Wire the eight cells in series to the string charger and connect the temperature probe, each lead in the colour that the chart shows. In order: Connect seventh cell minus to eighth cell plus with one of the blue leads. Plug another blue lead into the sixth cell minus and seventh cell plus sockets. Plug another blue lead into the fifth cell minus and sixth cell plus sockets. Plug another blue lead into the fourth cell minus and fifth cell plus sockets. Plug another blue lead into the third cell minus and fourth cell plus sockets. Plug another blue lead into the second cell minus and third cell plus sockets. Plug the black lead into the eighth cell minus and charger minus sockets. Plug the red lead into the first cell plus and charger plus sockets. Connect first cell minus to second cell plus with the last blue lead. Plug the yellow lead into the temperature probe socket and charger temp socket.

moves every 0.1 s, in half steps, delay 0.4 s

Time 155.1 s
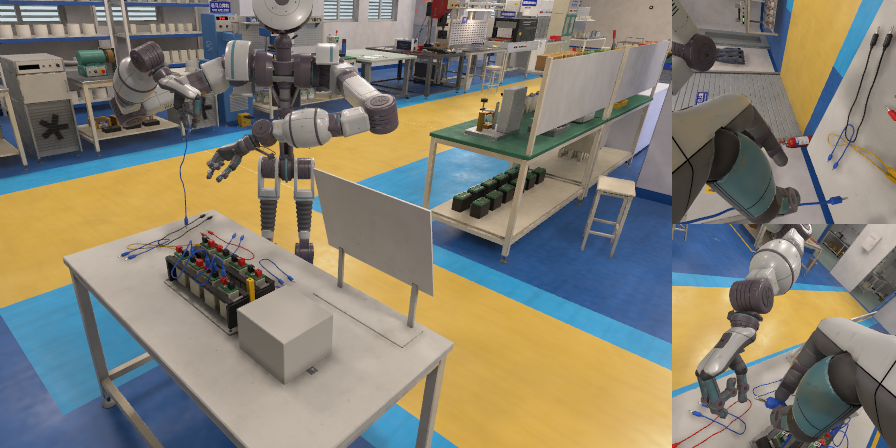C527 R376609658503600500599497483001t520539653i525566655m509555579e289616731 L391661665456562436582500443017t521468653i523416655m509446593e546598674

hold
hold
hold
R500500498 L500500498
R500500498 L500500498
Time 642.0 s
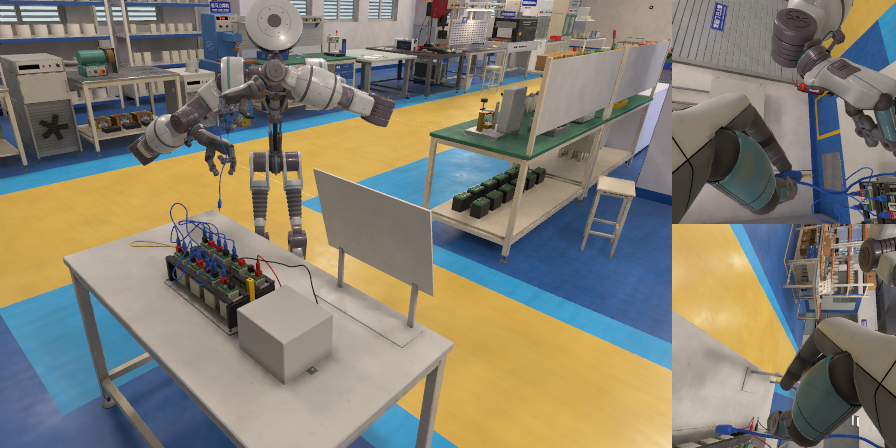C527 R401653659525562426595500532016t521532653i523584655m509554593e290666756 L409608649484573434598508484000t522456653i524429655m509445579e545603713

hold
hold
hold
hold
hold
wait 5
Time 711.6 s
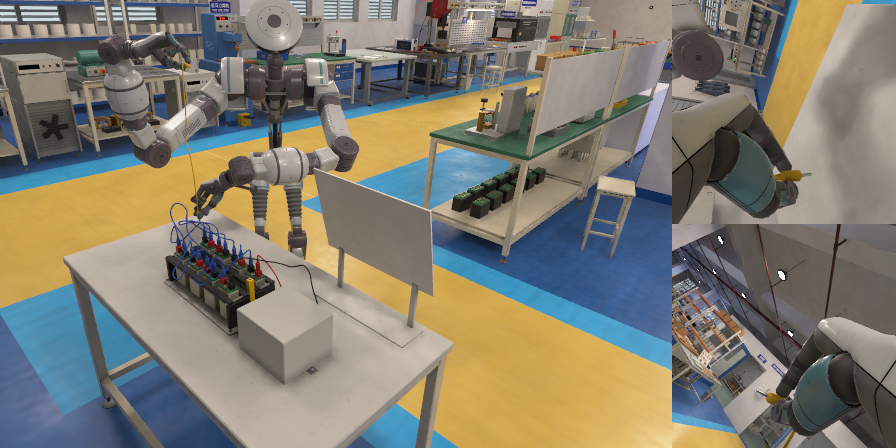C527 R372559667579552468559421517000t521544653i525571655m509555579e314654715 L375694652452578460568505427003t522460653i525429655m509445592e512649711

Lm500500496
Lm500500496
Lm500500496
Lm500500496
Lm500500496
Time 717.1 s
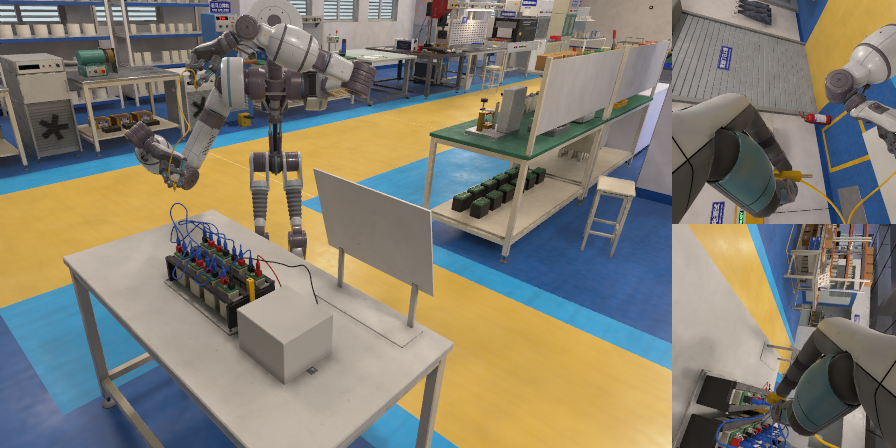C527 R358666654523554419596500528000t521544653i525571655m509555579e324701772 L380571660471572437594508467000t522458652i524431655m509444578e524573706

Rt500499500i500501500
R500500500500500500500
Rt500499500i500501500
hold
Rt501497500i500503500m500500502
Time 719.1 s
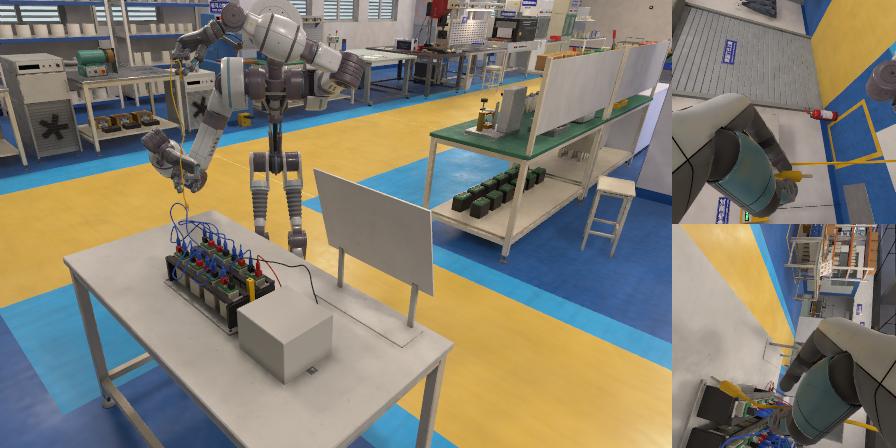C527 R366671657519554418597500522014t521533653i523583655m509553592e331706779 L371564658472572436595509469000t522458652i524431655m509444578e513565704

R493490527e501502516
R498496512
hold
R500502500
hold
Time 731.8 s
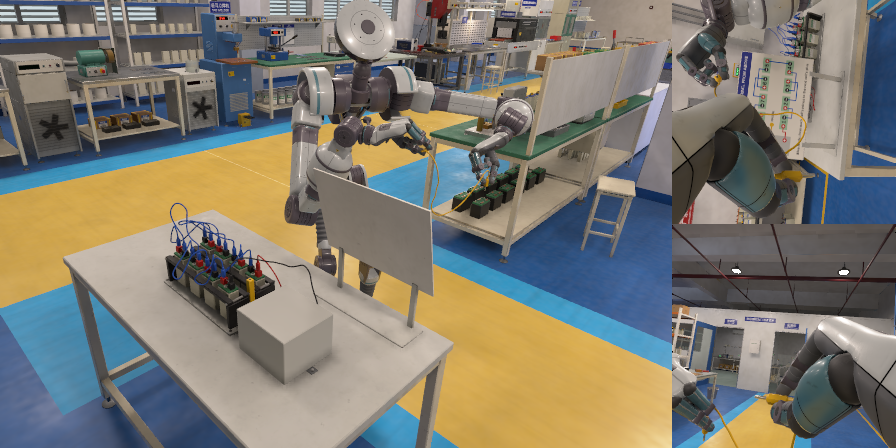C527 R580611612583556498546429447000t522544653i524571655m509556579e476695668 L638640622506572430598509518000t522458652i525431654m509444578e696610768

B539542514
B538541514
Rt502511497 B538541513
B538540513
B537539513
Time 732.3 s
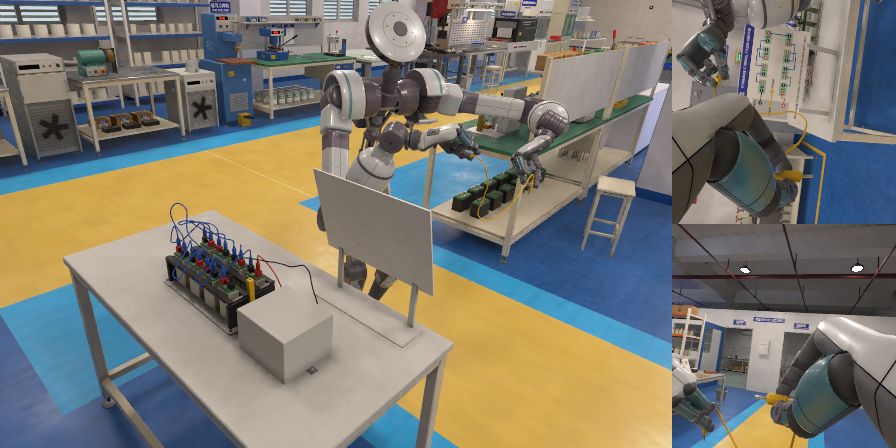C527 R616611603583556502549429449000t522544653i524571655m509556579e510695654 L674640616509572431597509523000t522458652i525431654m509444578e724610765

B535538513
B534537512
B533535511
B532534511
B531532511
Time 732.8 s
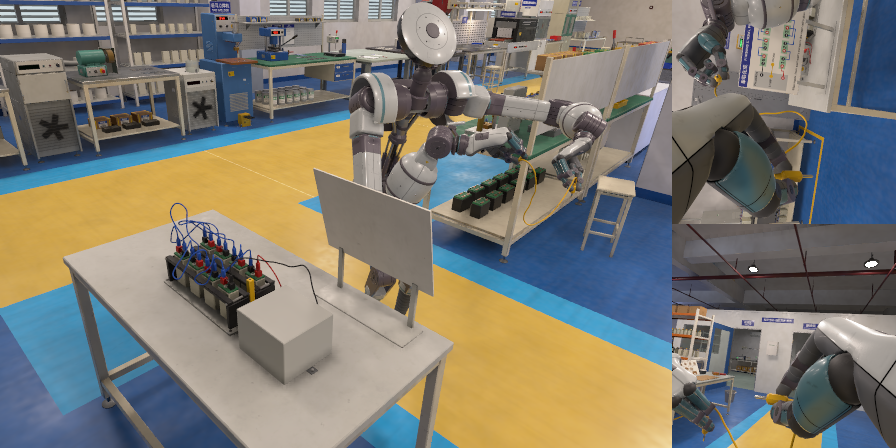C527 R651611597583556506551429452000t522544653i524571655m509556579e542695642 L708640613513572431596509528000t522458652i525431654m509444578e751610764

B530531511
B528530510
B526528509
B524526508
B523524508
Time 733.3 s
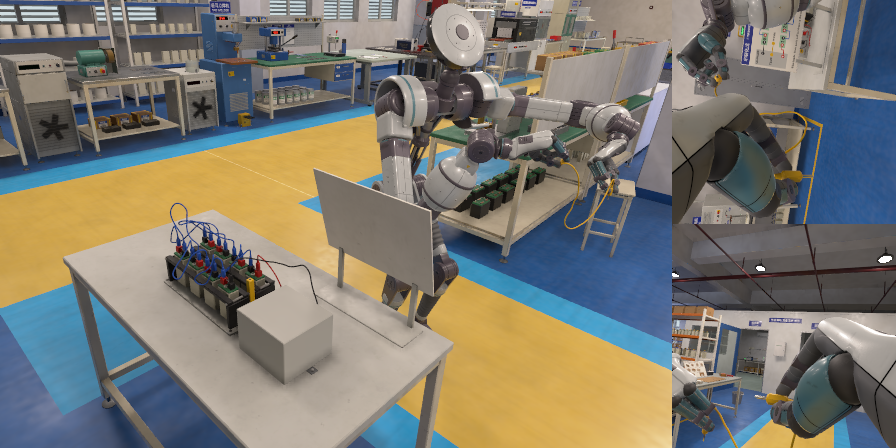C527 R681611593583556509553429454000t522544653i524571655m509556579e570695633 L737640611516572432594509532000t522458652i525431654m509444578e774610764

B521522508
B519520507
B517518506
B516516505
B514514505
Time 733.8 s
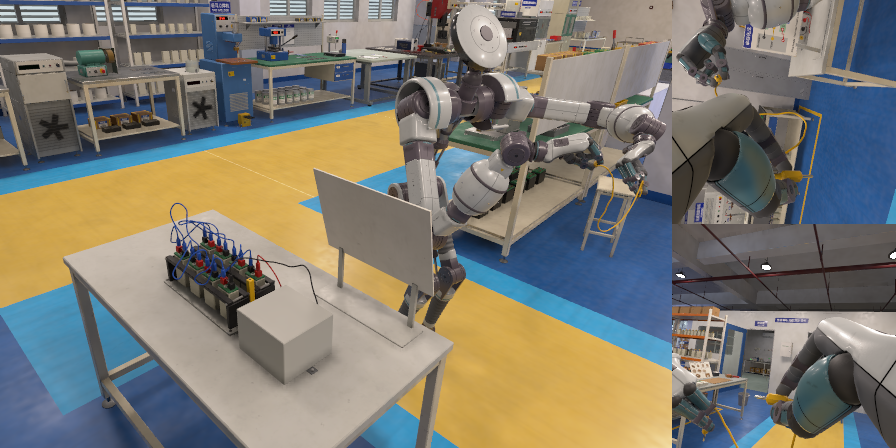C527 R705611591582556512555429456000t522544653i524571655m509556579e593695627 L761640611518572432593510535000t522458652i525431654m509444578e793610764

B511512504
B509510503
B507507502
B505505502
hold
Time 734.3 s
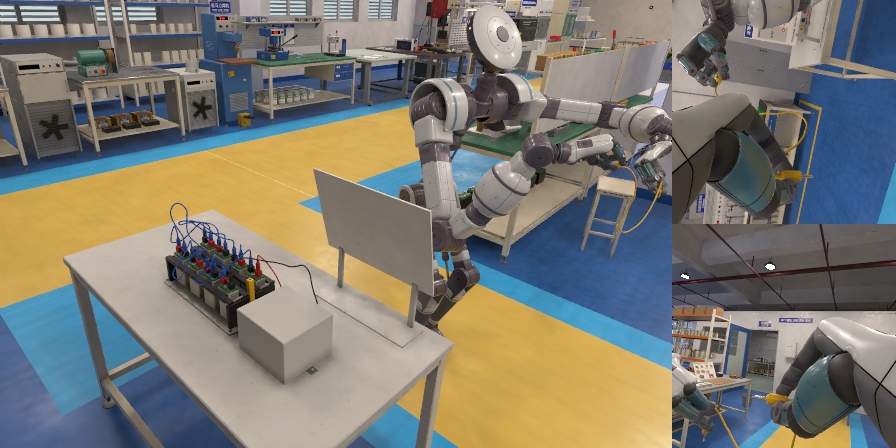C527 R720611590582556514556429457000t522544653i524571655m509556579e608695624 L775640611519572433593510537000t522458652i525431654m509444578e804610765

B501501500
B503501498
B506501497
B510502495
B514502494
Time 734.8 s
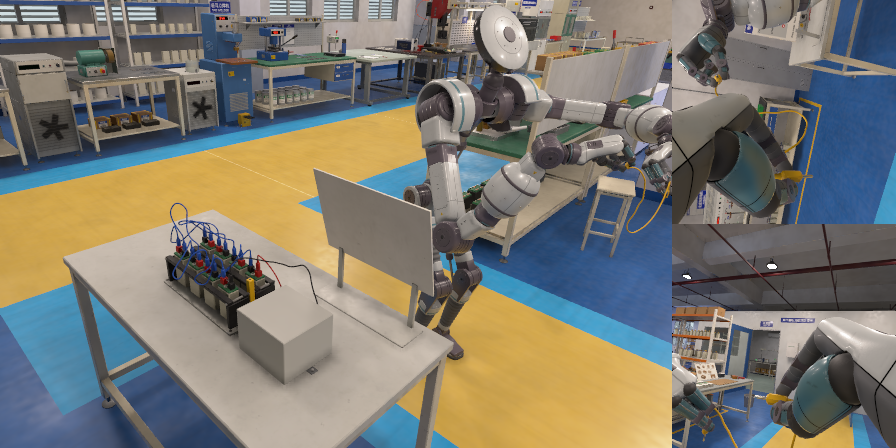C527 R727611589582556515556429457000t522544653i524571655m509556579e613695623 L782640611520572433592510538000t522458652i525431654m509444578e809610765

B517503492
B520503490
L500500500 B524503488
B527504486
B530504485
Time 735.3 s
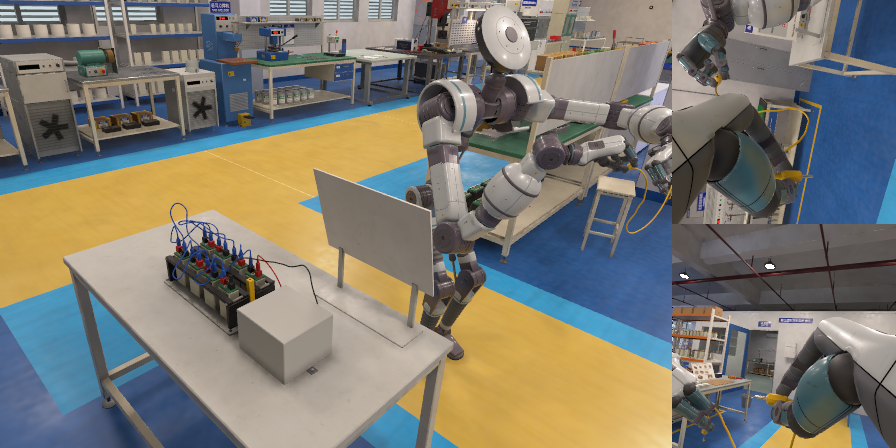C527 R727610586582556514555429457000t522544653i524571655m509556579e614695620 L782639607519571433593509537000t522458652i525431654m509444578e812610760

B534505483
B537505482
B540506480
B543506478
B546506477
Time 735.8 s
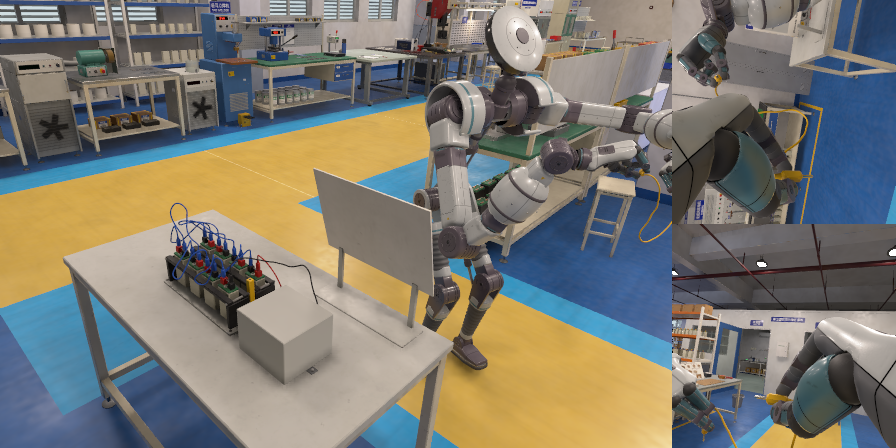C527 R728610573583556510553429455000t522544653i524571655m509556579e618695611 L784639592517571432594509533000t522458652i525431654m509444578e821610743

B549506476
B552506474
B554507472
B557508471
B559508471
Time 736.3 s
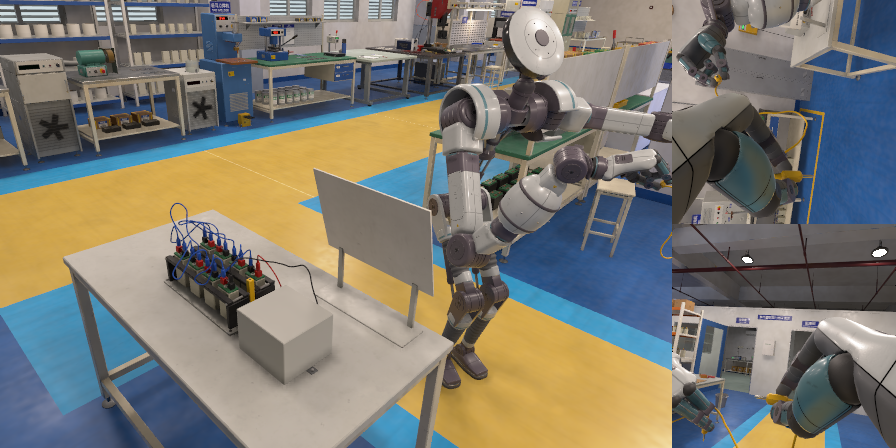C527 R730610548583556503550429450000t522544653i524571655m509556579e622695596 L787639563511571431596509525000t522458652i525431654m509444578e835610712

B561508470
B564508468
B566508467
B568508466
B569508465
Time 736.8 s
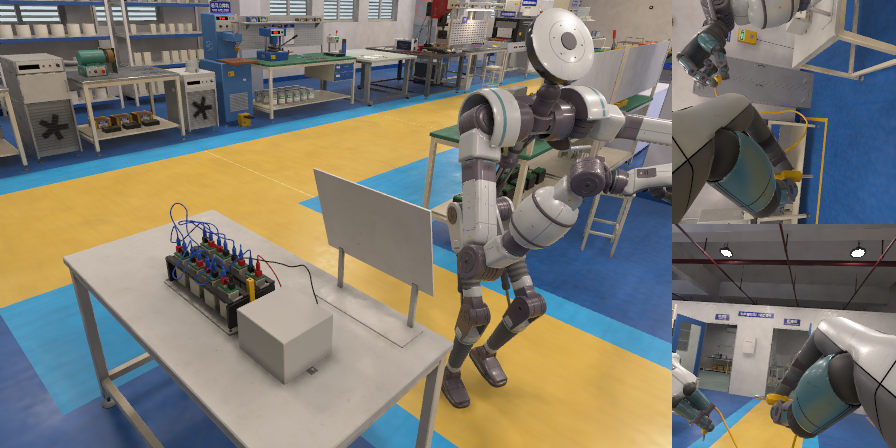C527 R729610520583556496545429446000t522544653i524571655m509556579e627695575 L787639529505572430598509516000t522458652i525431654m509444578e850610669

B571509464
B573509464
B574509463
B575509463
B576509462
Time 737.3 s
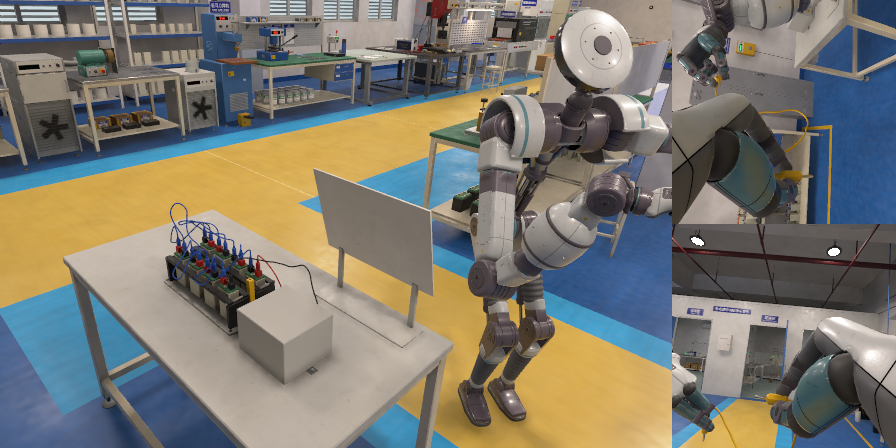C527 R724611480582556485538429441000t522544653i524571655m509556579e629695550 L783639481495572430600509503000t522458652i525431654m509444578e862610616

B577509462
B578509461
B579510461
B579510460
B579509460
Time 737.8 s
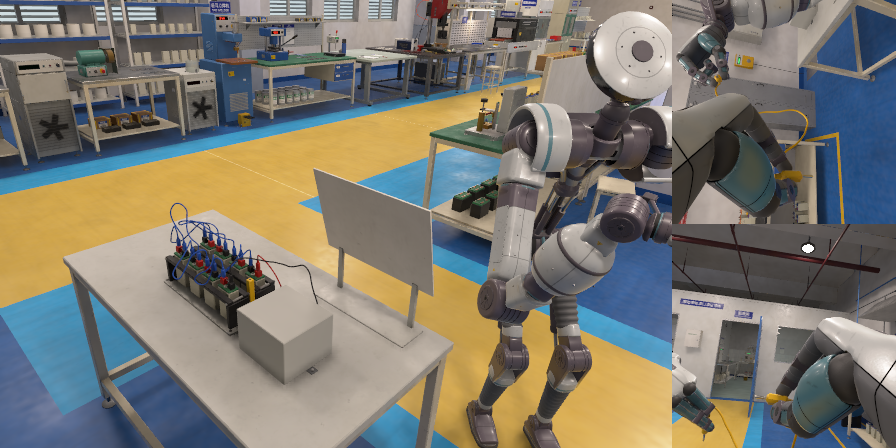C527 R712611439579556474529429436000t522544653i524571655m509556579e628695522 L771639432486572432599509490000t522458652i525431654m509444578e868610556

B579509460
B579509461
B579510461
B579510461
B578509461
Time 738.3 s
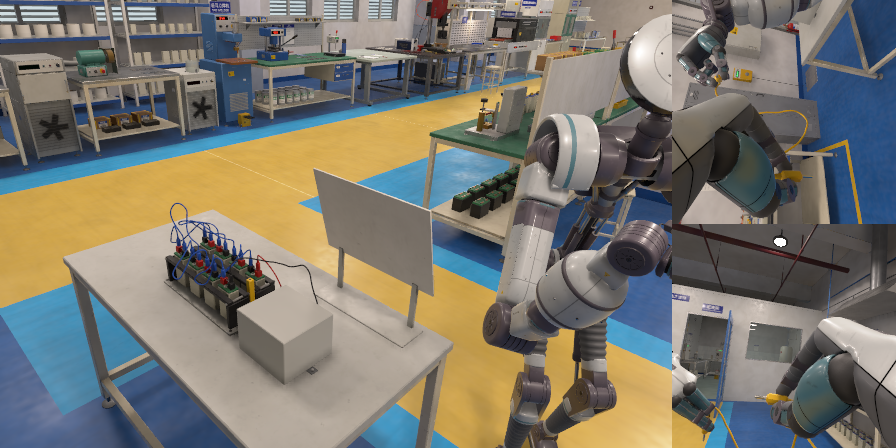C527 R697611402575556464521429433000t522544653i524571655m509556579e623695492 L754640388477572434597509477000t522458652i525431654m509444578e865610491

B577509461
B576509462
B576509462
B575509463
B573509464
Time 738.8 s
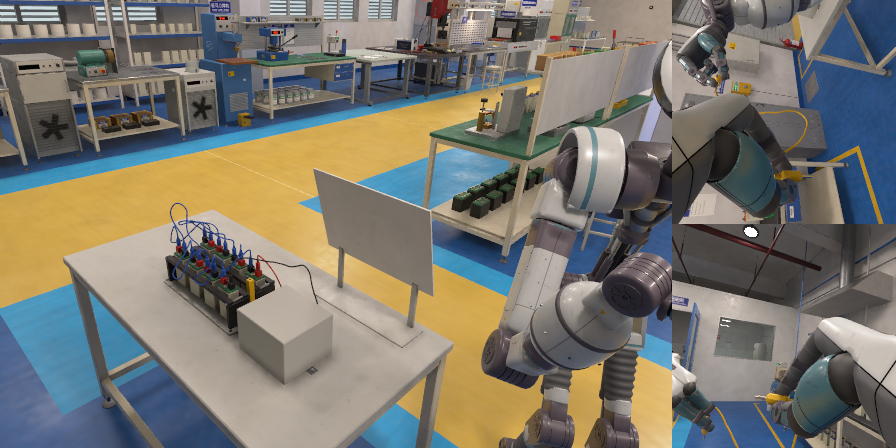C527 R671611360568556453510429430000t522544653i524571655m509556579e614695463 L726640337467572438592510462000t522458652i525431654m509444578e853610428

B571509465
B570509465
B568508465
B566508467
B564508468
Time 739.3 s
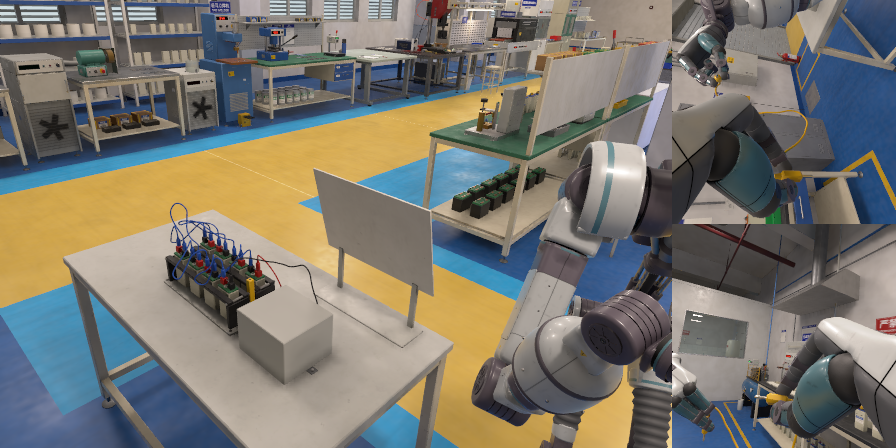C527 R644611327561556444500429430000t522544653i524571655m509556579e601695437 L694640297459572443586509450000t522458652i525431654m509444578e833610370

B562508469
Rt502511497i502486495 B560508470
B557508472
B555507473
B552506474
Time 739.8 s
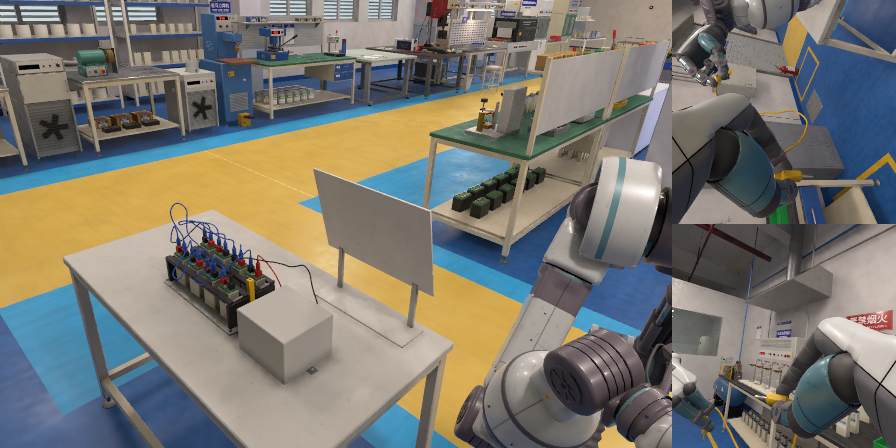C527 R615611301554556437492429430000t522544653i524571655m509556579e587695416 L662640265453572449579509440000t522458652i525431654m509444578e809610320

B549506475
B546506476
B544506478
B541506480
B538506482
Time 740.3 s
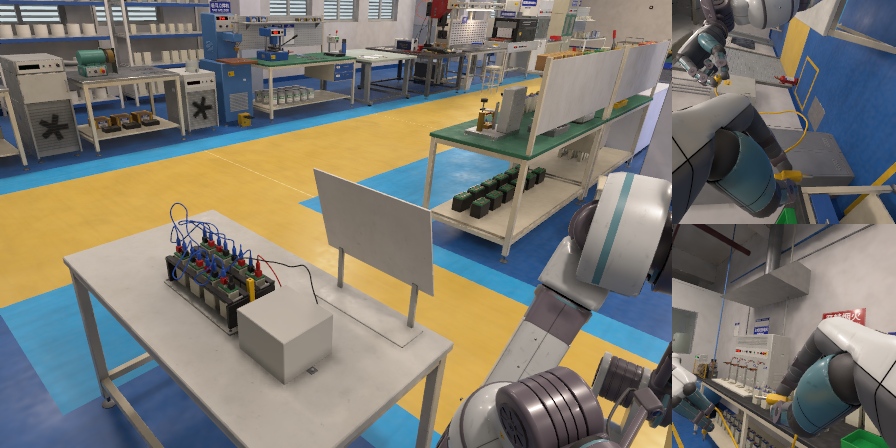C527 R589611282547556432485429431000t522543653i524570655m509556579e573695399 L632640241447572454573509432000t522458652i525431654m509444578e784610281

B534505483
B531504484
B527504486
B524503488
B521503489
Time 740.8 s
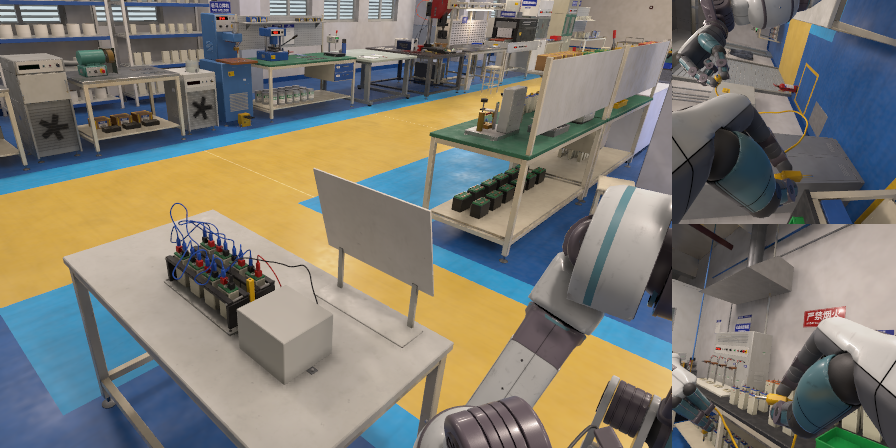C527 R568611269542556428479429433000t522543653i524570655m509556579e561695387 L608640225444572458567509426000t522458652i525431654m509444578e762610253

B518503491
B514502493
B510501495
B507501496
hold
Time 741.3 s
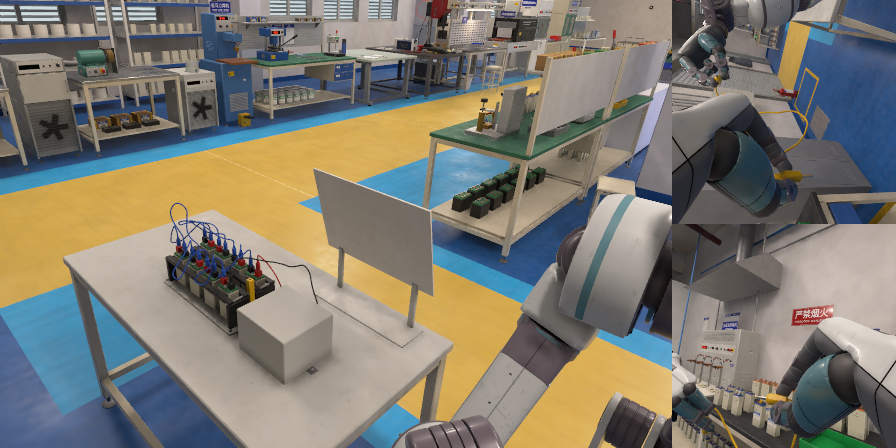C527 R556611263539556426476429434000t522543653i524570655m509556579e553695381 L593640217442572461564509423000t522458652i525431654m509444578e748610237

B502501498
B501502494
B503503488
B504504481
B506505475
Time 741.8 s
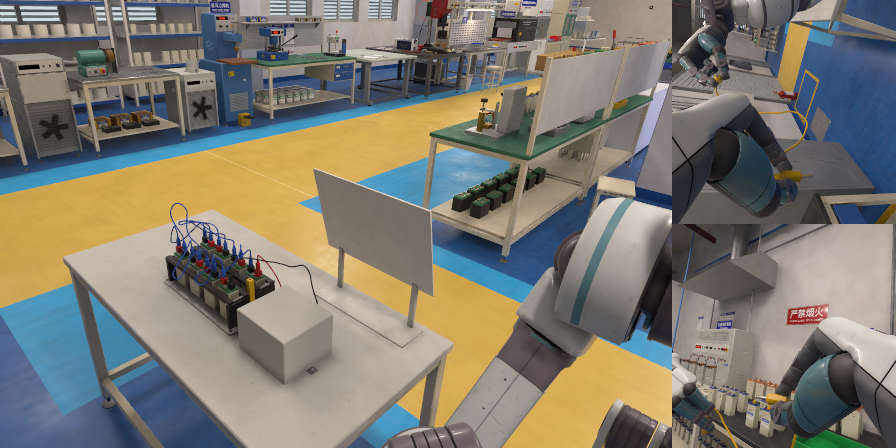C527 R550611261537556426475429434000t522543653i524570655m509556579e550695379 L586640214441572462562509422000t522458652i525431654m509444578e742610231

B507507469
B509508464
B510509458
B511511453
B511512448
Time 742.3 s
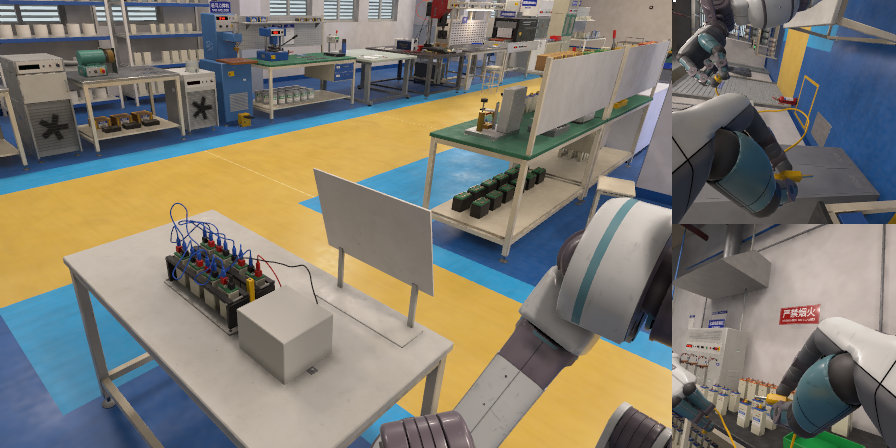C527 R544611264533556424471429436000t522543653i524570655m509556579e550695382 L578639216439571465558509419000t522458652i525431654m509444578e734610225

B513513443
B514513438
B516514434
B516515430
B517516426
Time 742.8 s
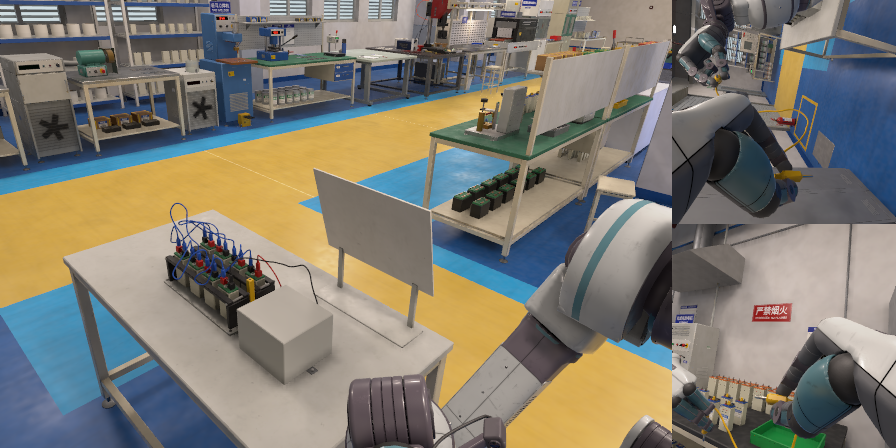C527 R527611277521556419462429441000t522543653i524570655m509556579e551695392 L552639224435572475544509411000t522458652i525431654m509444578e709610208

B518516423
B519517420
B519518418
B520518415
B521518414
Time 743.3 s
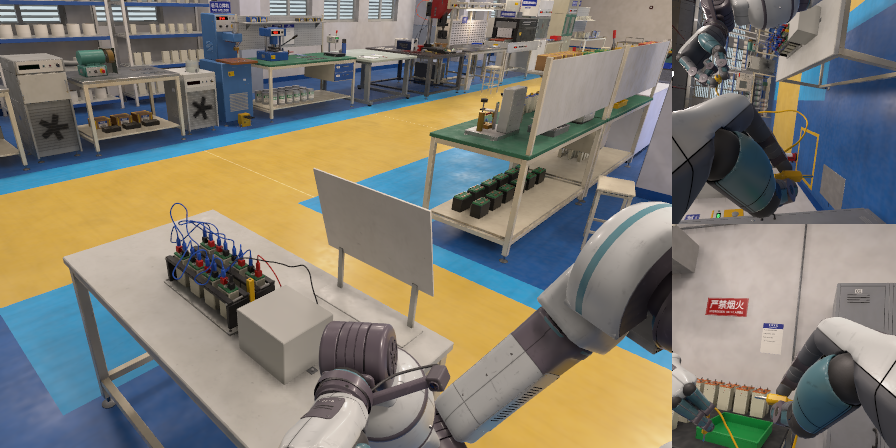C527 R504611302500556417448429452000t522543653i524570655m509556579e556695407 L516640244431572492521510403000t522458652i525431654m509444578e664610191

B521519412
B521519412
B521519411
B521518411
B521518411
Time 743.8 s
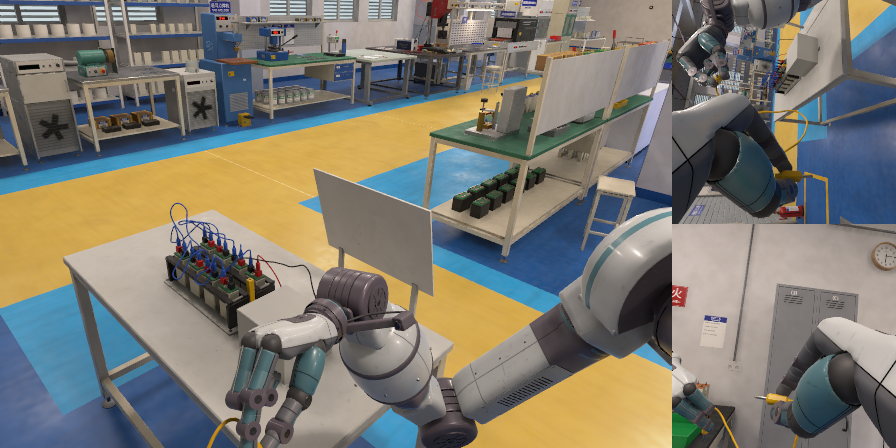C527 R485611338476556421437429470000t522543653i524570655m509556579e567695424 L480639280431572513491510401000t522458652i525431654m509444578e605610185

B521519412
B520519413
B520518415
B519517417
B519517419
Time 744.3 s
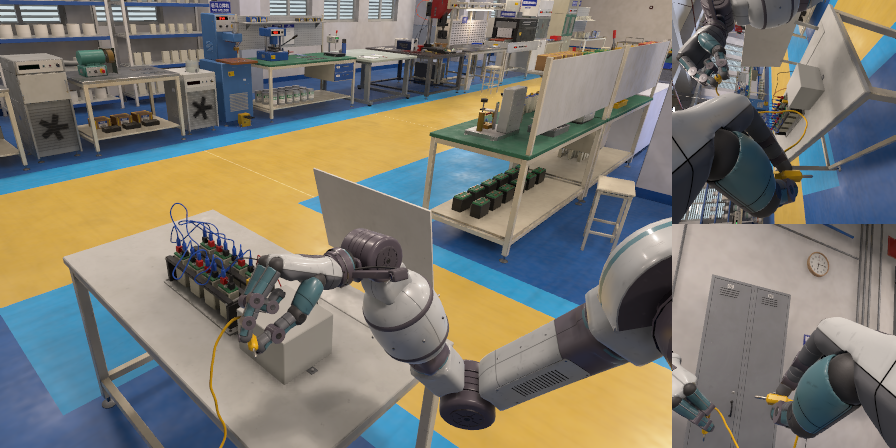C527 R479611378454556431431429489000t522543653i524570655m509556579e583695437 L456640323438572532463510408000t522458652i525431654m509444578e543610199

B518517422
B518516425
B517515429
B516515433
B514514437
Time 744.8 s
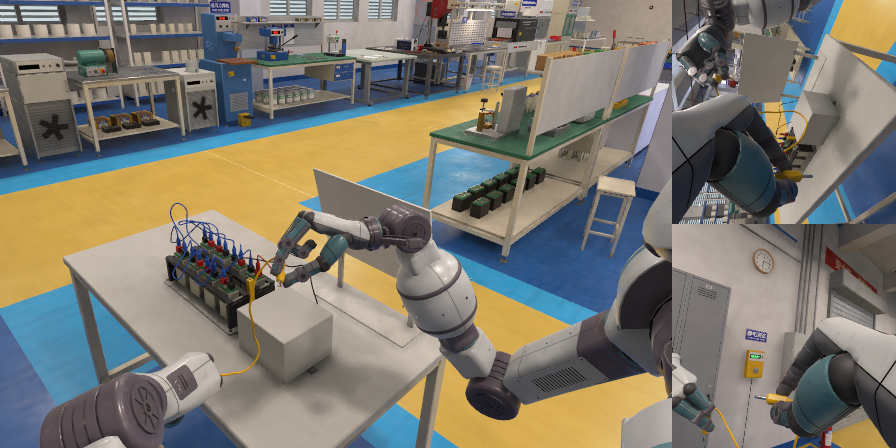C527 R486611424433556450431429513000t522543653i524570655m509556579e602695445 L446640380452572551434510425000t522458652i525431654m509444578e491610230

B513513441
B512512446
B511511451
B510509457
B509508462
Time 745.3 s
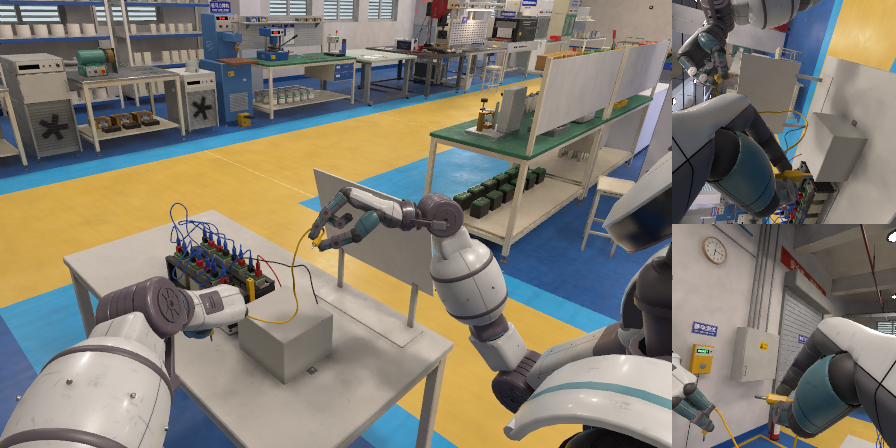C527 R500611455423556469436429530000t522543653i524570655m509556579e618695446 L451640423467572561418509444000t522458652i525431654m509444578e457610266

B507507468
B506506473
B505505480
B503504486
B502502492
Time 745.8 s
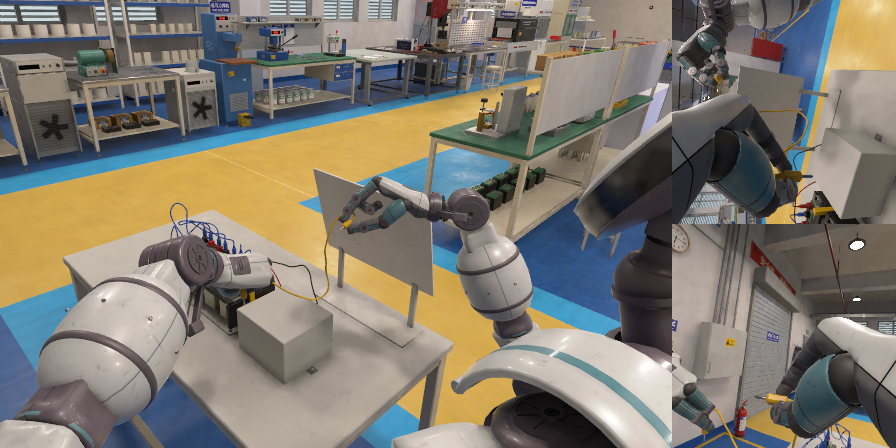C527 R515611474419556483443429541000t522543653i524570655m509556579e629695445 L461640451478572566409509459000t522458652i525431654m509444578e439610295

hold
hold
hold
R500506502 L498504514
R497514504500502500500 L493512531500498500500
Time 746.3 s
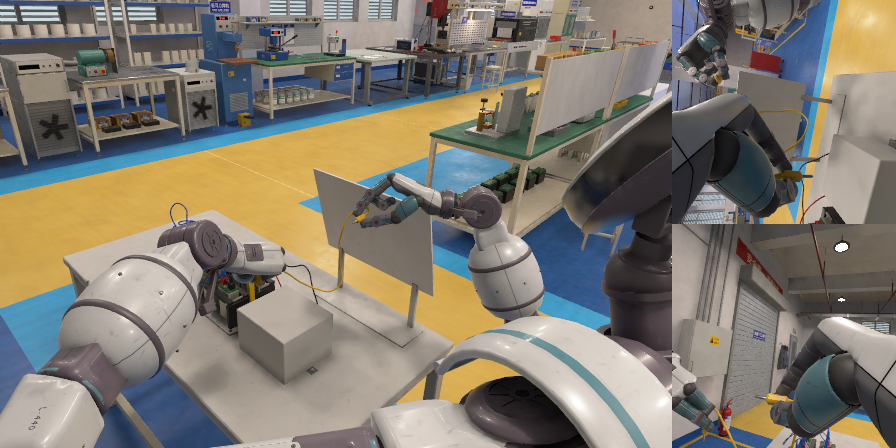C527 R521611481418556488446429545000t522543653i524570655m509556579e634695444 L466640461482572567407509465000t522458652i525431654m509444578e434610307

R496530510500504500500 L486526559500496500500
R496540513502504502500 L480534582500496500500
R495550515502504502500 L480540598500494500500e501524589
R495550515502506502500 L477542604500494500500e505522594
R497552516502506500500 L476540606500494500500e510524597
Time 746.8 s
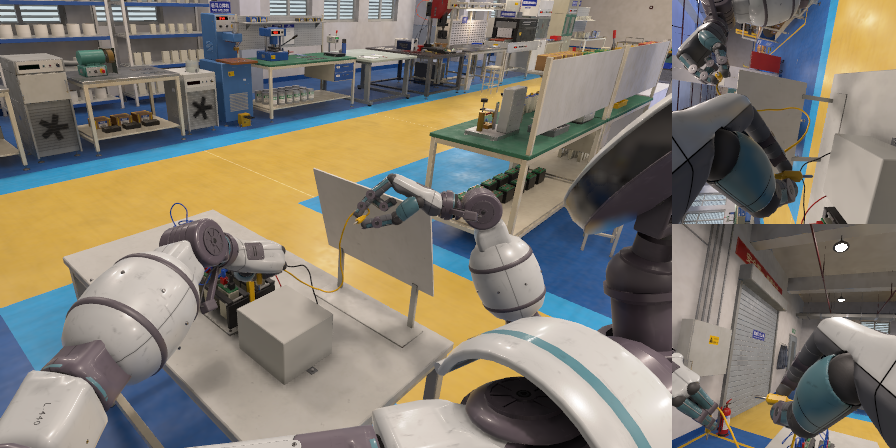C527 R522612481418556489446429545000t522543653i524570655m509556579e634696443 L466640464482572568407509465000t522458652i525431654m509444578e433611310

R498552514502506500500t501511497 L476542606500492500500e514528598
R496550513502506502500 L476540606e519524596
R496552513502506502500 L476544606502494502500e524524597
R495550515502506500500 L476540606502492502500e530522598
R497552516502506500500 L478542606502492500500e534524599
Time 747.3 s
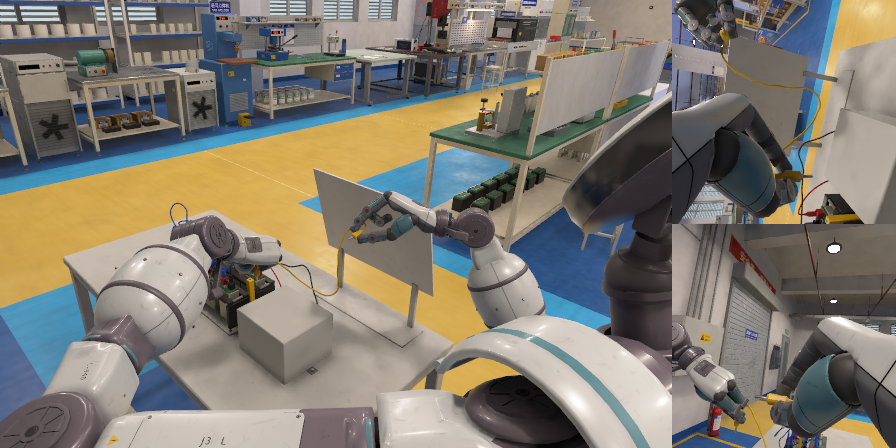C527 R520623484417555493448428546000t522543653i524570655m509556579e638701435 L460650485480572566408510462000t522458652i525431654m509444578e434618333

R495552515e531510485 L478544606500492500500e540524600
R495552515502504502500e547502496 L477546604500492500500e546522601
R497548516502506502500e540502492 L476544593502492502500e548518591
R498552514502506500500 L477550577502494502500e548520579
R494552511502506500500 L478552561502494502500
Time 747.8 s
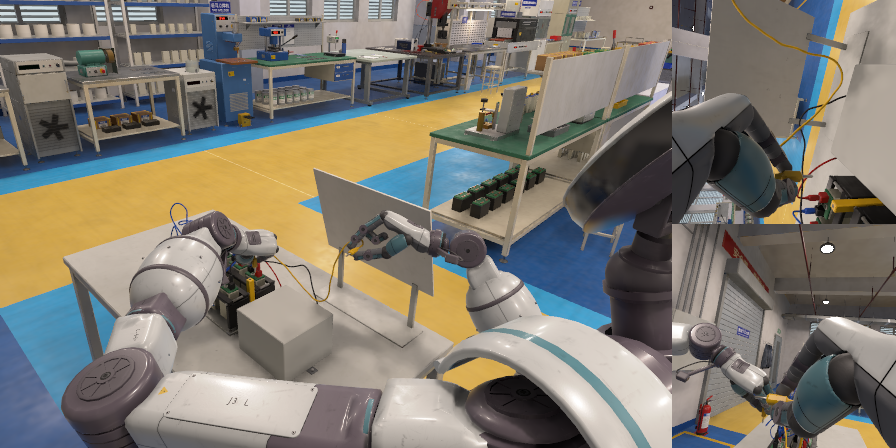C527 R519637489416554498452426547000t522543653i524570655m509556579e642706426 L454662516477572565410510457000t522458652i525431654m509444578e441625359

R494548513502506502500 L478548549
R496552513502506502500 L484546534
R498546514 L490536525500496500500
R498532510502504500500 L493522515
R499522506 L495512507t501489497i502511496
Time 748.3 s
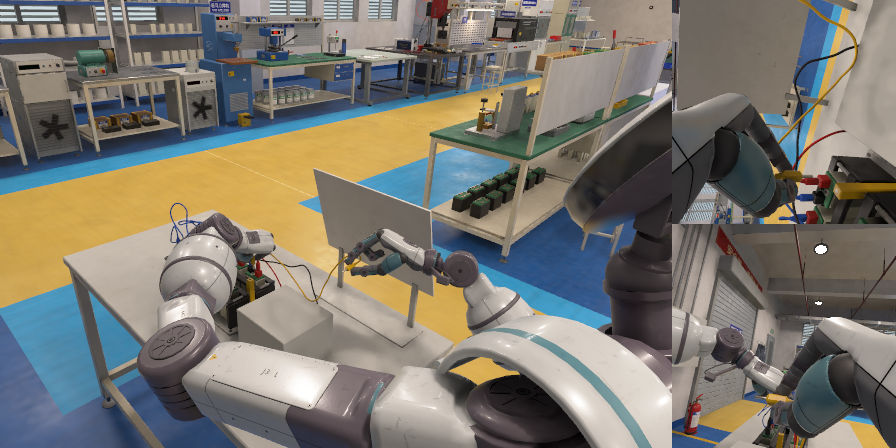C527 R518650493416554502454426548000t522543653i524570655m509556579e649707423 L449673536474573564412510453000t522458652i525431654m509444578e454630383

L498504502
L498502500
hold
hold
hold
